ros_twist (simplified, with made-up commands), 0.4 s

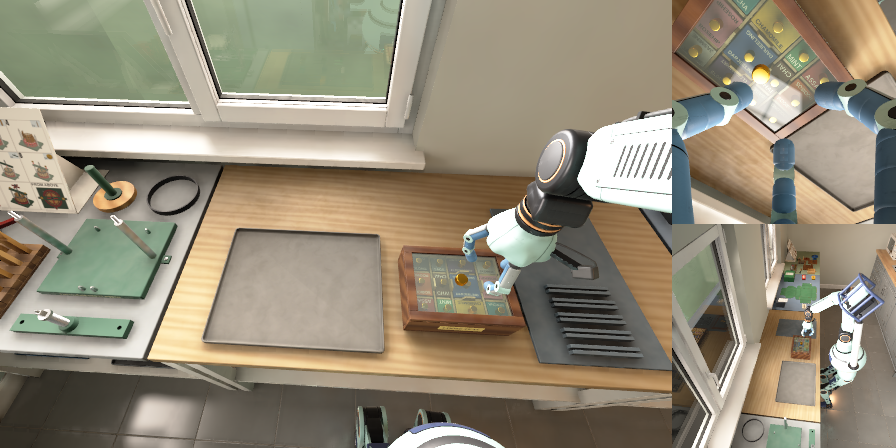R 302 -54 233, 1 -1 -100, -29 96 -1, 51, tips 0 -34 146, 29 17 146, -29 17 146. Base. Head 3 54. Camera 45 214 709, 58 3 -81, 5 -100 0

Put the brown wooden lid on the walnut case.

twist: {linear: {x: -0.004, y: 0.001, z: 0.005}, angular: {x: 0.00, y: 0.00, z: 0.00}}
gripper: {position: 0.051}
thumb: {thumb_x: 0.000, thumb_y: 0.000, thumb_z: 0.000}
index: {index_x: 0.000, index_y: 0.000, index_z: 0.000}
middle: {middle_x: 0.000, middle_y: 0.000, middle_z: 0.000}
cmd_vel: {linear: {x: 0.000, y: 0.000}, angular: {z: 0.000}}
head: {pan: 0.00, tilt: 0.00}
